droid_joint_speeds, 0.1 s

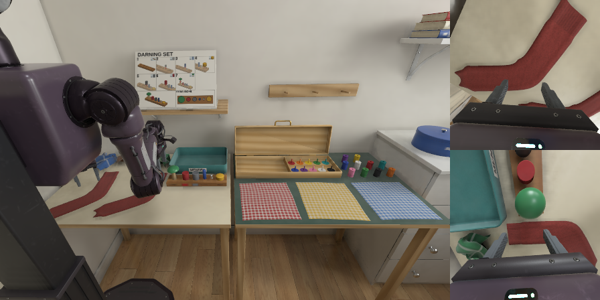R joints 7 2 -15 97 16 -104 91, 473 -154 904, 0 0 -100, -100 2 0, 76. L joints -17 -8 2 117 -38 -102 68, 349 166 890, 0 0 -100, 57 -82 0, 70. Torso joints 844. Base. Camera -435 -520 1482, 88 3 -48, 2 -100 -2

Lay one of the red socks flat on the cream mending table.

[0.16, -0.08, -0.11, -0.28, 0.06, 0.11, 0.13, 0.31, -0.36, 0.18, -0.37, 0.22, -0.04, 0.10, 0.30, 0.62, 0.000, 0.000, 0.000, 0.00]
